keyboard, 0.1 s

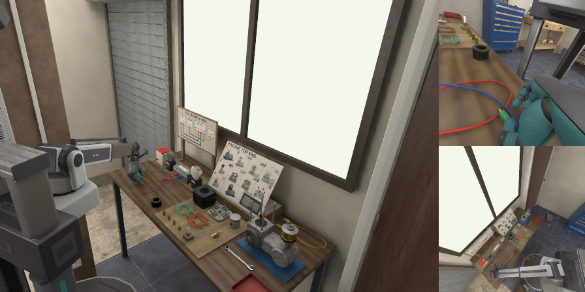R -461 945 1531, 41 91 -10, -18 -3 -98, 6, tips 18 30 104, 18 66 105, 6 36 87, -9 32 78, -18 32 70. Base. Camera 1729, 2 40 91, 100 -4 0

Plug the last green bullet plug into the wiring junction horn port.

> d3 f5 w1 x1
